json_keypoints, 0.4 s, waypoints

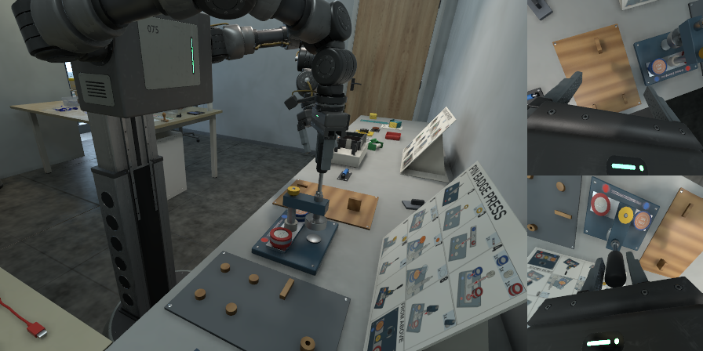R 577 -4 234, 0 0 -100, -53 85 0, 39. L 507 243 196, 39 -23 -89, -50 -86 0, 110. Base. Camera 724 -625 451, -40 83 -38, 89 45 3
{"right": {"points": [576.4, -4.5, 354.0, 592.1, -29.3, 234.0, 561.0, 20.7, 234.0]}, "left": {"points": [459.9, 270.0, 303.0, 474.2, 186.4, 196.1, 539.5, 298.8, 196.0]}, "base": [0.0, 0.0, 0.000]}

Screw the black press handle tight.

{"right": {"points": [576.5, -3.7, 355.4, 605.9, -7.2, 235.4, 546.9, 0.3, 235.4]}, "left": {"points": [459.6, 269.8, 302.9, 473.9, 186.1, 196.0, 539.3, 298.5, 195.9]}}
